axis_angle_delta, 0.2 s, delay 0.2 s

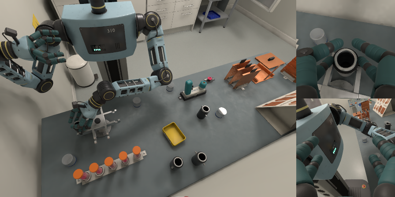R 225 -175 1187, -18 97 -16, 95 13 -29, 85, tips 19 -51 131, 19 51 131, -19 51 131, -19 -51 131. L 437 -198 928, 29 -77 -57, -94 -35 0, 12, tips 19 17 128, 19 -11 127, -19 -28 131, -19 29 131. Base. Camera 770 40 1541, -54 16 -82, 23 97 4

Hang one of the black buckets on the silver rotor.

right position: 0.0 0.0 0.0; rotation: -0.57 -0.82 0.00 0.1; gripper: 8.5; thumb: 0.0 0.0 0.0; index: 0.0 0.0 -0.1; middle: 0.0 0.0 -0.1; ring: 0.0 0.0 -0.1
left position: -0.1 0.0 -1.1; gripper: 1.1; thumb: 0.0 0.0 0.0; index: 0.0 0.0 0.0; middle: 0.0 1.9 -0.5; ring: 0.0 -1.9 -0.5
